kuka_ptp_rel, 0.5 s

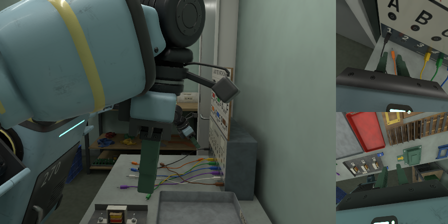R joints 150 61 -97 102 -60 115 -132, 397 -347 354, -12 1 -99, -1 -100 -1, 25. L joints 121 81 -113 87 79 -44 25, 549 598 83, 55 10 -83, 20 -98 1, 25. Torso joints 442. Base. Camera 433 -666 508, -3 98 -19, 100 3 0

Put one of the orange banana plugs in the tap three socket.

R: PTP_REL {A1 0.34, A2 0.03, A3 0.18, A4 -0.01, A5 0.16, A6 0.25, A7 0.11}
L: PTP_REL {A1 2.68, A2 -3.09, A3 -5.38, A4 0.79, A5 -4.48, A6 -3.13, A7 13.81}
SET_torso({t1 -1.5})
